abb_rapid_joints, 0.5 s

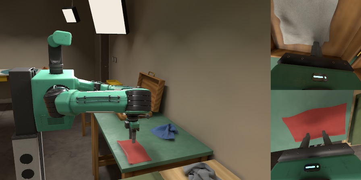R joints 103 39 -117 121 -91 69 -102, 470 -154 77, 0 0 -100, 3 -100 0, 44. L joints 63 48 -65 79 72 -91 121, 664 386 23, -1 0 -100, 100 7 -1, 0. Torso joints 649. Base. Camera 150 -1209 648, 29 93 -24, 96 -29 3
T_ROB_R: MoveAbsJ [102.7,39.3,-116.8,121.2,-91.4,69.2,-101.8], vmax, fine, tool0;
T_ROB_R: g_MoveTo 44.2;
T_ROB_L: MoveAbsJ [62.8,48.1,-65.1,79.0,71.8,-90.7,120.9], vmax, fine, tool0;
T_ROB_L: g_MoveTo 0.0;
Set_torso [648.5];
Set_base [0.0,0.0,0.0];

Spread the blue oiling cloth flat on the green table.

T_ROB_R: MoveAbsJ [103.7,39.1,-115.3,118.2,-88.5,70.6,-105.8], vmax, fine, tool0;
T_ROB_R: g_MoveTo 32.2;
T_ROB_L: MoveAbsJ [67.4,48.8,-63.8,81.5,74.0,-96.3,108.8], vmax, fine, tool0;
T_ROB_L: g_MoveTo 31.7;
Set_base [0.1,0.0,0.0];
